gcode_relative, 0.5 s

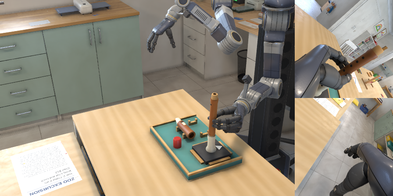R 487 -78 1012, 0 0 -100, 100 0 0, 96, tips 15 -12 123, 21 106 124, 4 106 125, -13 107 122, -28 104 102. L 563 515 954, 100 -9 -1, -9 -100 1, 17, tips 17 -31 124, 24 -63 126, 7 -63 125, -10 -43 56, -22 -42 51. Base. Camera 1114 1376 1585, -30 -83 -47, -93 37 -5

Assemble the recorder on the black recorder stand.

T1 G91 G1 X-0.1 Y-0.3 Z0.1
T2 G91 G1 X0.3 Y-0.7 Z-5.3 A0.2 B0.2 C-0.4 S2.0
